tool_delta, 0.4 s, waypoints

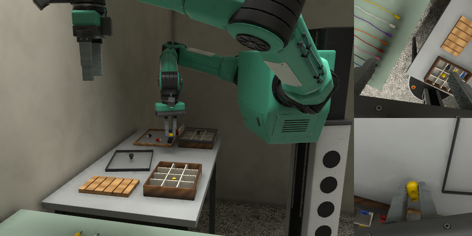R -30 321 1138, 0 100 1, -96 0 -27, 17. L -181 45 643, 0 100 0, -10 0 99, 110. Camera 419, 0 22 97, 100 1 0

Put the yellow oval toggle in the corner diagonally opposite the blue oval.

R654519501499501443483 L500500500
